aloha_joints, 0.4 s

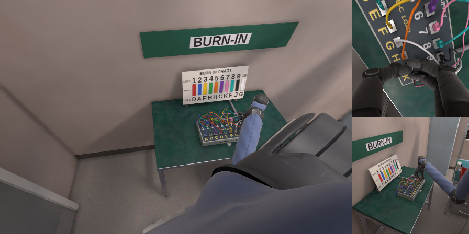R joints 3 9 59 101 7 -108 -16, 369 -794 76, 2 -3 -100, 63 -77 4, 0, tips 0 -8 157, 15 2 160, -15 5 159. Torso joints 944. Base. Head -35 50. Camera 115 -50 955, 53 -37 -77, -57 -82 0
[0.046, 0.150, 1.030, 1.768, 0.130, -1.884, -0.273, 0.00, 0.000, -0.008, 0.157, 0.015, 0.002, 0.160, -0.015, 0.005, 0.159, 0.944, 0.000, 0.000, 0.000, -0.610, 0.874]

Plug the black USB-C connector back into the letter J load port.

[0.047, 0.148, 1.034, 1.772, 0.130, -1.888, -0.277, 0.00, 0.000, 0.006, 0.150, 0.015, -0.008, 0.153, -0.015, -0.007, 0.153, 0.943, 0.000, 0.000, 0.000, -0.607, 0.873]
